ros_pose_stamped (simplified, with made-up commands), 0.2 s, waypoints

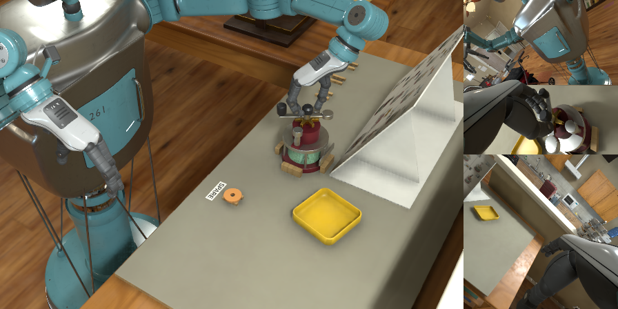R 433 -305 316, 0 0 -100, 100 0 0, 96, tips 15 -12 123, 21 106 124, 4 106 125. L 569 197 166, 1 -1 -100, 61 79 0, 28, tips 15 -25 124, 24 -68 125, 6 -69 125. Base. Camera 993 -702 944, -42 60 -68, 83 55 -3
right_pose: {position: {x: 0.4329, y: -0.3050, z: 0.3158}, orientation: {x: 0.707, y: 0.707, z: -0.001, w: 0.001}}
right_gripper: {position: 0.0960}
right_thumb: {thumb_x: 0.0151, thumb_y: -0.0120, thumb_z: 0.1231}
right_index: {index_x: 0.0212, index_y: 0.1056, index_z: 0.1243}
right_middle: {middle_x: 0.0040, middle_y: 0.1063, middle_z: 0.1253}
left_pose: {position: {x: 0.5695, y: 0.1970, z: 0.1662}, orientation: {x: 0.323, y: 0.947, z: -0.004, w: 0.006}}
left_gripper: {position: 0.0282}
left_thumb: {thumb_x: 0.0151, thumb_y: -0.0252, thumb_z: 0.1245}
left_index: {index_x: 0.0242, index_y: -0.0684, index_z: 0.1255}
left_middle: {middle_x: 0.0063, middle_y: -0.0685, middle_z: 0.1251}
base: {forward: 0.0000, left: 0.0000, turn_left: 0.000}

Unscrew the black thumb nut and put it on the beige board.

right_pose: {position: {x: 0.4329, y: -0.3057, z: 0.3160}, orientation: {x: 0.707, y: 0.707, z: 0.000, w: 0.000}}
right_thumb: {thumb_x: 0.0150, thumb_y: -0.0120, thumb_z: 0.1231}
left_pose: {position: {x: 0.5679, y: 0.1960, z: 0.1662}, orientation: {x: 0.408, y: 0.913, z: 0.004, w: 0.000}}
left_gripper: {position: 0.0289}
left_thumb: {thumb_x: 0.0150, thumb_y: -0.0253, thumb_z: 0.1245}
left_index: {index_x: 0.0243, index_y: -0.0677, index_z: 0.1254}
left_middle: {middle_x: 0.0063, middle_y: -0.0679, middle_z: 0.1249}
base: {forward: -0.0002, left: 0.0003, turn_left: 0.000}
